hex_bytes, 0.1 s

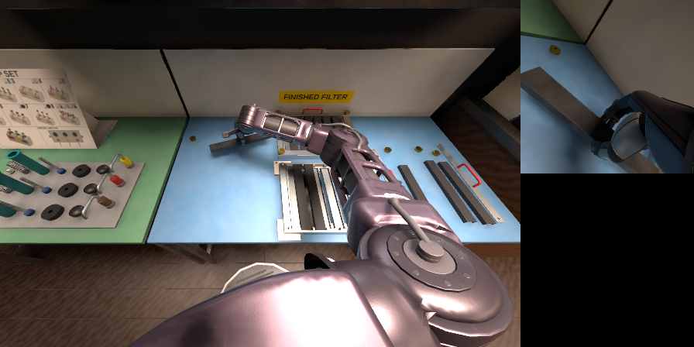R -76 501 503, -1 100 2, -33 -3 94, 27, tips 13 20 104, 20 59 105, 5 60 105, -9 34 49, -18 33 44. Base. Head -20 56. Camera 574, 0 83 56, 100 0 0

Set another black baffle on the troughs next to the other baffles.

7696FB7F17F880670AD7A800800800800800800800800800800800800800800800800800800800800
